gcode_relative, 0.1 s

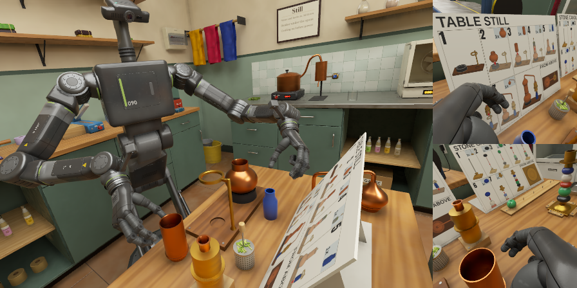R 531 -142 97, 43 57 -70, 80 -61 0, 70, tips 15 4 125, 24 89 126, 6 90 125, -10 41 66, -21 39 60. L 610 238 147, 0 -70 -71, -100 0 1, 68, tips 15 -5 124, 24 -88 125, 6 -88 125, -10 -41 66, -21 -39 60. Base. Camera 992 -218 446, -81 49 -33, 55 83 -11

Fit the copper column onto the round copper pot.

T1 G91 G1 X3.6 Y3.7 Z-6.5 A-0.3 B0.0 C-0.2 S66.5
T1 M100 (thumb) -0.2 1.8 0.0
